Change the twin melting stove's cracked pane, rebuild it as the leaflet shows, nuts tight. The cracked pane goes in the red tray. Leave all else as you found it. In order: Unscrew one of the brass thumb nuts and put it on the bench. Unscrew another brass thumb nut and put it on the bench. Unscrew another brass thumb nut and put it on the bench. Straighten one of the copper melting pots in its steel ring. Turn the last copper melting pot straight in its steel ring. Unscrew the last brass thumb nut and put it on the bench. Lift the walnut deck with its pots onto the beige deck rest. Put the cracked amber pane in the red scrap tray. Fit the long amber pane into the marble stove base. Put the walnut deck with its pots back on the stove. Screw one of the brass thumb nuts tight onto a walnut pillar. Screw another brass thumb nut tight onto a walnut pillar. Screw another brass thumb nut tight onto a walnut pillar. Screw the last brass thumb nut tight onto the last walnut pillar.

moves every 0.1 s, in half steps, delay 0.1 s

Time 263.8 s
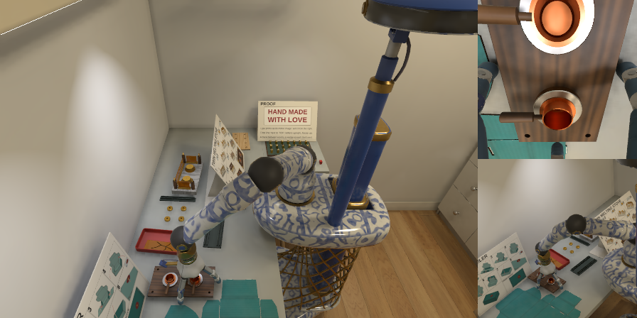C538 R466744380507600500550497587142t500418646i571541646m429541646e521628393

Rt500503500i497499500m503498500
Rt500509500i492496500m508496500
Rt500512500i489494500m511494500
Rt500511500i490494500m510494500
Rt500508500m499500500
Rt500499502i495497502m506497502
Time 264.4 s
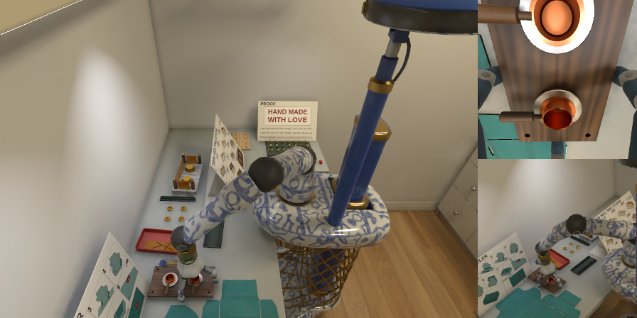C538 R466744380507600500550497587128t500429646i562536646m437536646e521628393

Rt500506503i486491503m516491503
Rt500513504i477486503m526485503
R500498500t500517502i477485502m525486502
R508500503t500517502m520489502
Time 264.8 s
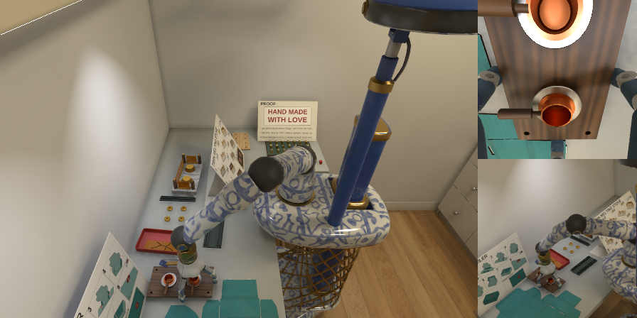C538 R466744380507600500550497587123t500428648i559536647m442533648e521628393

R515500505500502500500m518490501
R514498504t500517502i479484501m515491501
hold
hold
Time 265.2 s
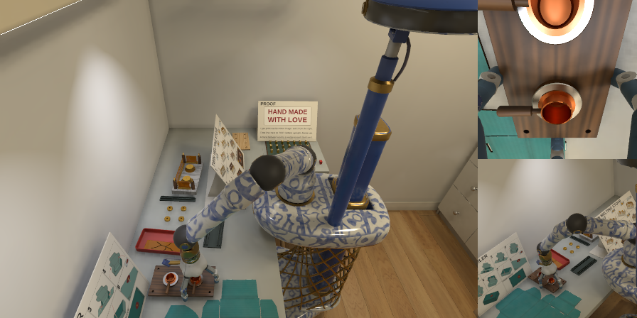C538 R468744381507600500550497586121t500428648i559536647m444532648e522626393

Ri480482501
hold
R500490500
R500482500i480481501
R499478501500500503500
R500474500i481480501
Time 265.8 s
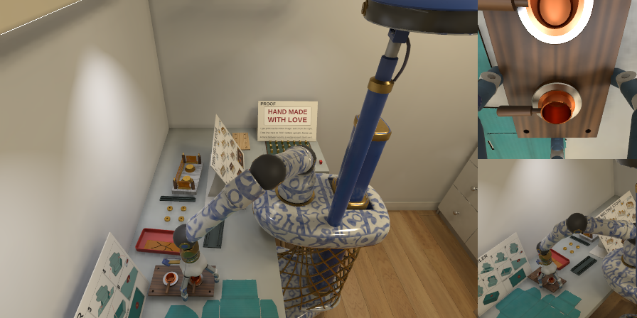C538 R468742381507600500550496586121t500428648i560535647m444532648e523625393

R500462500
R500456500t501516502i481480501m514491501
R500460500
R500468500
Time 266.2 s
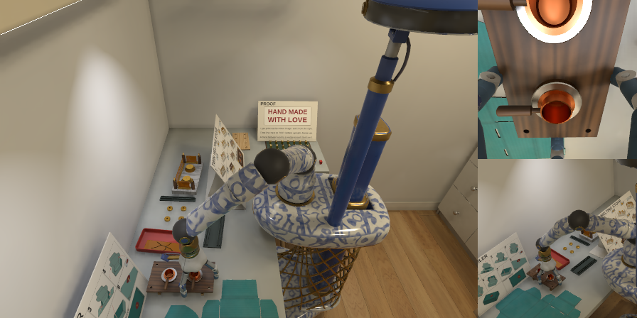C538 R468735381507600500551497586121t500428647i560534647m444532648e525621395

R500482500t501517503i481480501m513491501
R499492501
hold
Rt501518503i481480501m512492501
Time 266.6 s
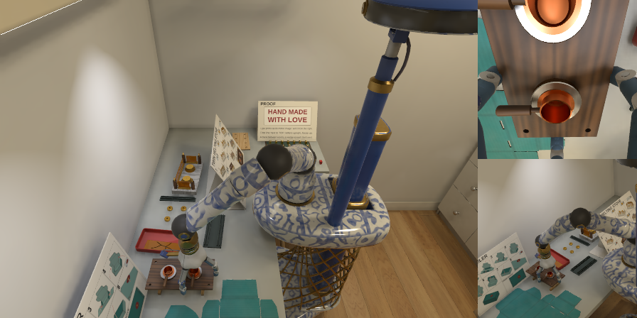C538 R468731381507600500551497586121t500427647i561533647m445531648e527619396

Rt501518503m511492501
R500486500t501518503
R500464500t501518503m510492501
R498448510500498503500t502518503i480480501
